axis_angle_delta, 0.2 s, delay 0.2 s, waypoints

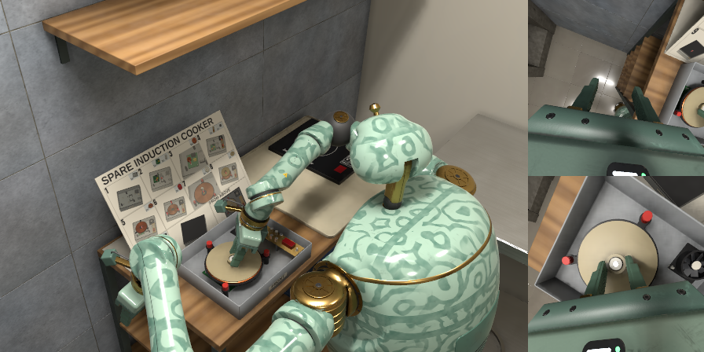R 439 147 56, 23 26 -94, 75 -66 0, 33. L 399 456 158, 37 7 -93, 19 -98 1, 59. Base. Camera -297 812 1079, 55 -57 -61, -71 -70 1

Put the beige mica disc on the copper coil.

right position: 0.0 0.0 0.0; rotation: -0.39 0.84 -0.39 0.1; gripper: 4.3
left position: 0.0 0.0 0.0
base: 0.0 0.0 0.0
